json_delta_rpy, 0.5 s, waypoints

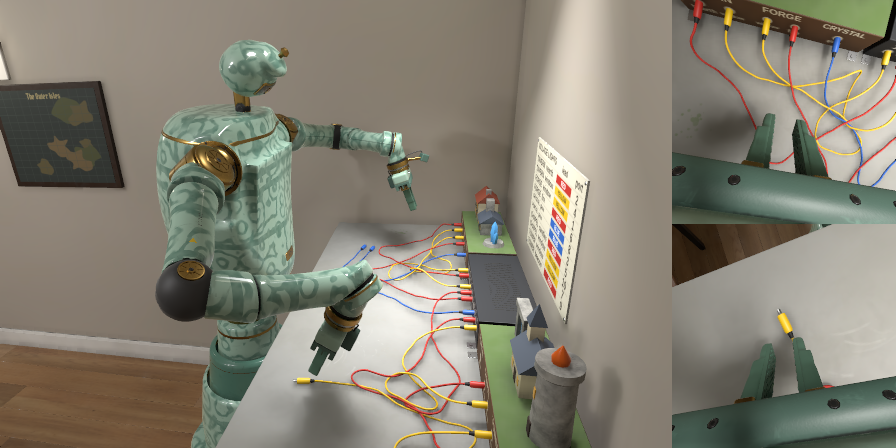R 310 -349 61, -41 4 -91, 11 99 0, 21. L 469 328 168, 34 -1 -94, -2 -100 0, 21. Base. Camera 518 -1057 641, -20 91 -36, 98 20 -5

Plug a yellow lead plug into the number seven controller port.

{"right": {"position": {"x": -23.3, "y": 9.8, "z": -1.5}, "rotation": {"roll": 0.3, "pitch": 0.2, "yaw": 14.0}}, "left": {"position": {"x": 0.1, "y": 0.1, "z": 0.1}}, "base": {"forward": -0.5, "left": -0.6, "turn_left": 0.0}}
